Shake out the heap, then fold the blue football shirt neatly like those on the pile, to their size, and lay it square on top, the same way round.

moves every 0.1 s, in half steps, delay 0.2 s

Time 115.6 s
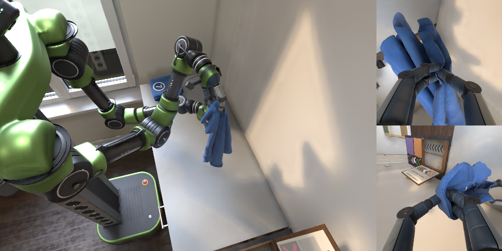C556 R526641356535574442460567562000t500495641i512506644m488507645e466679357 L538706376556527422573439531000t500505642i512493645m488493645e409715405

R492518405499504506500 L535484445523510494500
R492518405501504506500 L535484445523510494500
R494520407501504506500 L533482445523510494500
R494522409501504508500 L533482445523510494500
R494522409501504508500 L531482442523510494500
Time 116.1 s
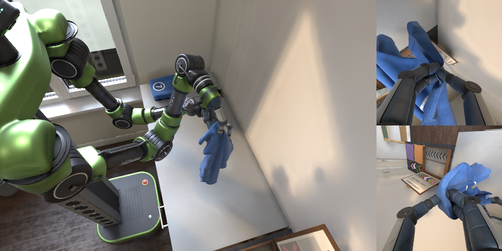C556 R525645336529576442458565563000t500496641i512506644m488507645e468687346 L546703364552537423571431514000t500505642i512493645m488493645e420713404

R496522411501504506500 L531480442523510492500
R496522411499504506500 L531480442523510492500
R498522413499504506500 L529478440523510492500
R495522417501504506500 L529478440523512494500
R486516431 L529474442521514492500
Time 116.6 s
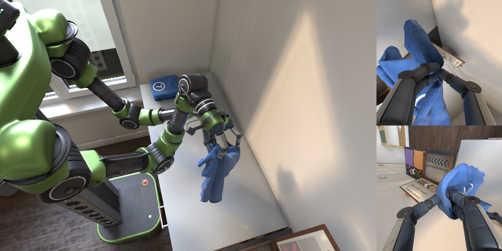C556 R524651317523578442456562565000t500496641i512506644m488507645e469693335 L553700352548548426568427497000t500505642i512493645m488493645e431708400

R477512442504502502500 L531472444521514490500
R472510453504502500500 L531468444519514490500
R472510455504504498500 L531464444519514490500
R472512457 L529464442519516490500
R472514457504504498500 L529462442519516488500
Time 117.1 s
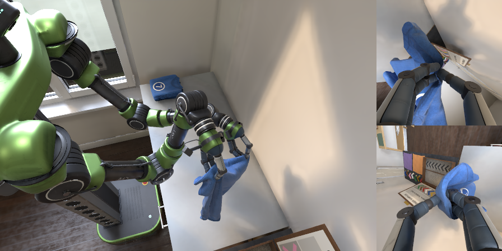C556 R521654305521580443456559567000t500496641i512506644m488507645e469696328 L560695341544555429563424480000t500505642i512493645m488493645e440703396

R471516459 L529460440519516488500
R473516462504502500500 L529458440519516488500
R475518462504502500500 L527456438519516490500
R475518464504504500500 L526456436517516489500
R477520464504504498500 L524454436517514489500
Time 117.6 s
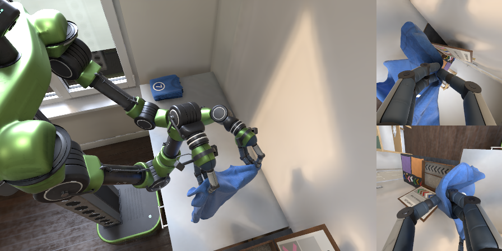C556 R516658296521581445458558570000t500496641i512506644m488507645e466701323 L567687328541561432552424462000t500505642i512493645m488493645e452693390

R479520466504504498500 L520454435519514488500
R483522466 L518452435519514488500
R485522469504502500500 L516454435519516488500
R487522469504502500500 L516454435519516490500
R487520469504502498500 L514454433519516490500
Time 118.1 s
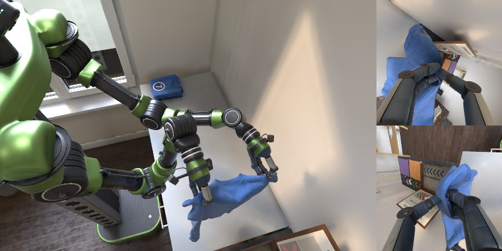C556 R512663287520583448460555573000t500496641i512506644m488507645e461705315 L573677312538568437540427445000t500505642i512493645m488493645e464677381

R491520469504502498500 L510454433517516487500
R492516473504502498500 L505460440517514489500
R494510481 L501472462
hold
hold
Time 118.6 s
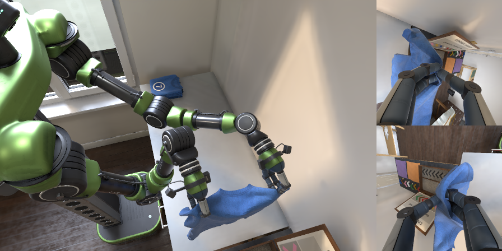C556 R511667281519584450461553575000t500496641i512506644m488507645e458707311 L575669299537573442528432433000t500505642i512493645m488493645e470663374

hold
hold
hold
hold
hold
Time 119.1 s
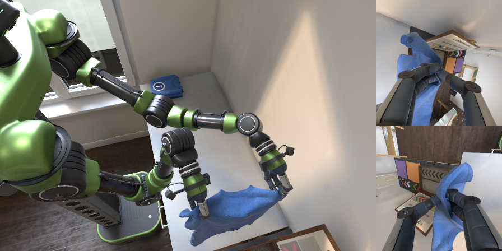C556 R510668280519584450461553575000t500496641i512506644m488507645e458708310 L576668298537573443528432432000t500505642i512493645m488493645e471660372

hold
R495498506 L495496506
R495498508 L495496508
hold
hold
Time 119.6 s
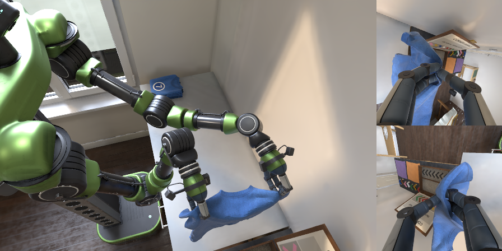C556 R510668280519584450461553575000t500496641i512506644m488507645e458708310 L575668298537573443528432432000t500505642i512493645m488493645e471661372

hold
hold
hold
hold
hold
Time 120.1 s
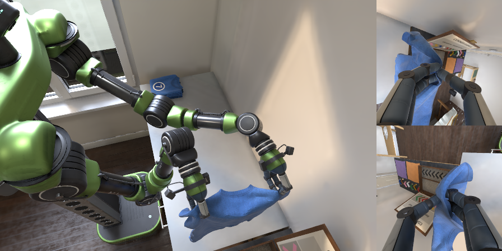C556 R510668281519585450461553575000t500496641i512506644m488507645e458708310 L575668298537573443528432432000t500505642i512493645m488493645e471661372

hold
hold
hold
hold
hold
